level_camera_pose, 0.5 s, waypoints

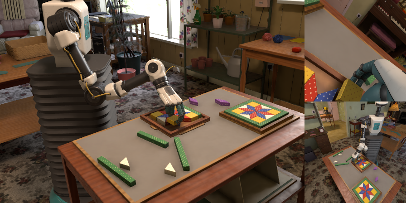R 63 586 1139, 0 100 0, 59 0 -81, 40, tips 16 19 124, 24 74 125, 7 74 125, -10 43 56, -22 42 51. Base. Camera 656, -2 41 91, 100 5 0
R516646535500600500559500419040t500500500i500500500m500500500r500500500l500500500 B500500500

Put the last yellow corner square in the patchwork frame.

R516651535500600500559500419025t500510498i499495500m500495499r500499501l501499500
